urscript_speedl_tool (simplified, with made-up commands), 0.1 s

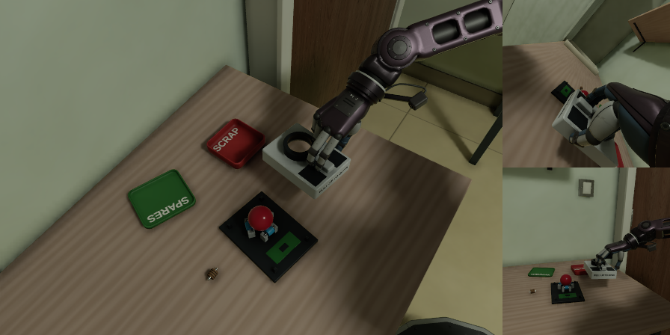R 107 576 424, -27 95 -19, -67 -32 -67, 53, tips 13 6 105, 19 72 105, 5 72 105, -8 35 48, -18 35 43. Base. Camera 664, -4 82 57, 100 4 0

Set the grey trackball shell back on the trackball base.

speedl(in_tool([0.038, 0.160, 0.012, 0.00, 0.00, 0.00]), a=5)
rq_move(134)
set_thumb([0.000, 0.000, 0.000])
set_index([0.000, 0.000, 0.000])
set_middle([0.000, 0.000, 0.000])
set_ring([0.000, 0.000, 0.000])
set_little([0.000, 0.000, 0.000])
set_base([0.000, 0.000, 0.00])
